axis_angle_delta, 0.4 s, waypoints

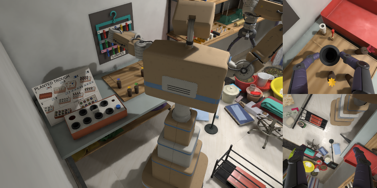R 292 -251 468, 0 0 -100, 0 100 0, 126, tips 0 -74 146, 0 74 147. L 476 497 167, 54 10 -84, 18 -98 0, 51, tips 0 34 146, 0 -34 146. Base. Camera -948 -227 1127, 66 36 -66, 44 -90 -5

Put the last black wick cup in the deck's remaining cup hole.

right position: 0.0 0.0 0.0; rotation: 0.79 -0.60 0.13 0.1
left position: -12.0 5.7 1.3; rotation: 0.01 0.01 1.00 26.7; gripper: 3.7; thumb: 0.0 -1.4 -0.3; index: 0.0 2.0 -0.5
base: 0.0 0.0 0.0
